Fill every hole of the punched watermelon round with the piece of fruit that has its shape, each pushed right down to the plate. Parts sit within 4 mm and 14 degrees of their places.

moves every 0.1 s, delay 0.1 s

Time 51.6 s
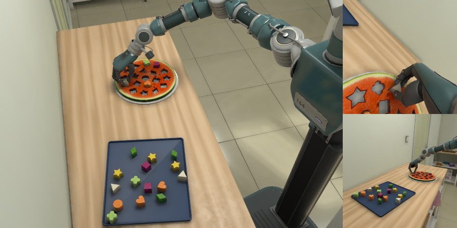C548 R452757529500600500409500458012t515533624i524560625m506561625r490543556l478542551e548673548

R502507499
R502505499
hold
hold
R502503499t500505498i499497499m500498499
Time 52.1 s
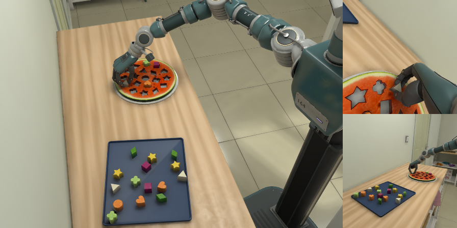C548 R451758529499600500409499458012t515533624i524559625m506560624r490543556l478542551e547674548

R502502499t499500500i500500501m500500501
R502501499t500499500i500501500m500501500
R502500499t500499500i500502500m500502500
Rt500498500i500502499m500503500
Rt500497500i500503500m500504500
Rt500492500i500510500m500509501r500498504l500499503
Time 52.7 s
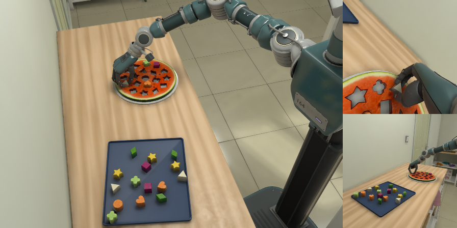C548 R451758529500600500409500458018t515530624i524562625m506564625r490543556l478542551e547674548

R502498499t500494500i499510500r500499503
Rt500494500i499506500m501504500r500498507l501498506
R502497499r500500504l500499503
R502492499t501499500r500500504l500500503
R502486497t501500500r500500502l500500502
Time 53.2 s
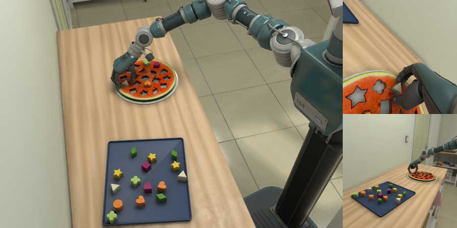C548 R451757529500600500409500458032t515523624i523570625m507570625r490541563l478540556e548673548

R504479489500501500500r500500502
R507475479500503500500t500501500
R511480467500508499500r500500502l501500501
R513488457500513499500r500499501
R513494451500516500500r500499501
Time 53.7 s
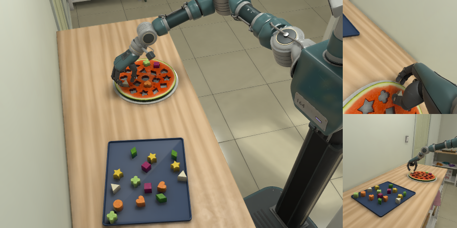C548 R455748516500600500405500468031t515524624i523570625m507570625r490541565l479540559e552670551

R513496450500517500500r500499501l500499501
R513498450500517500500
R514499449500517500500
R514499448500518501500
R514499447500518501500
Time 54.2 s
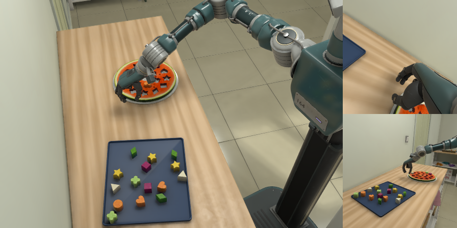C548 R462747489500600500400500498031t515524624i523570625m507570625r490540566l478539560e545674547

R514499447500518500500e470514476
R515500448500518500500e467514470
R514499448500517500500e467516466
R515500447500517499500e467516462
R515500447500517499500
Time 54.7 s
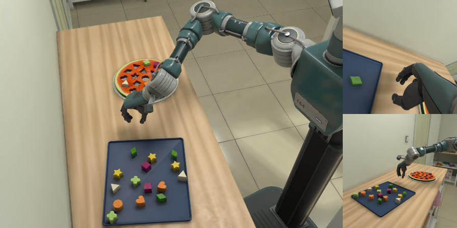C548 R469746464500600499404500527031t515524624i523570625m507570625r490540566l478539560e532681534

R514500448500518500500
R515501448500518500500
R515502448500517500500
R514504452500514500500e482513447
R513506458500511500500
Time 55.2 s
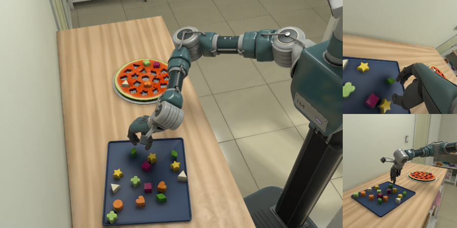C548 R477748434500600499418500557031t515524624i523570625m507570625r490540566l478539560e515691502

R509507470500507500500
R506508482
R503506493
R502503498
hold
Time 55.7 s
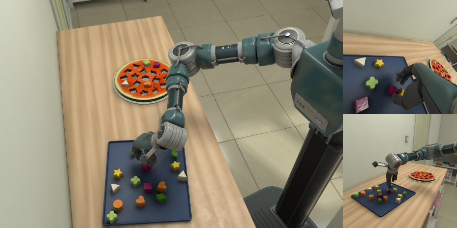C548 R479751425500600499422501562031t515524624i523570625m507570625r490540566l478539560e513695492

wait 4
R501500500
hold
hold
hold
R502503499501500500500
R502507499
R502510499501500500500
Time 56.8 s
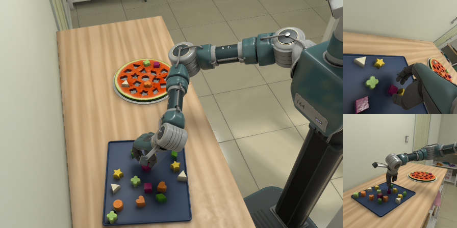C548 R479753425500600500422500562031t515524624i523570625m507570625r490540566l478539560e513696491

R502511499
R502511499
R501509500
R501504500
hold
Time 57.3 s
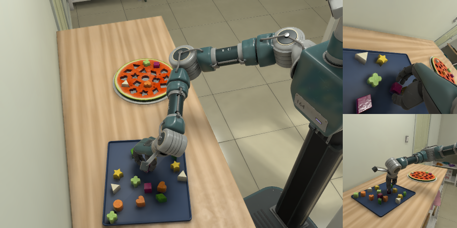C548 R479758425500600500422500562031t515524624i523570625m507570625r490540566l478539560e514698491

hold
Rt500504500i500495500m500496500
hold
Rt500504500m500496500
Rt500504500i500495500m500496500
Ri500495500m500496500
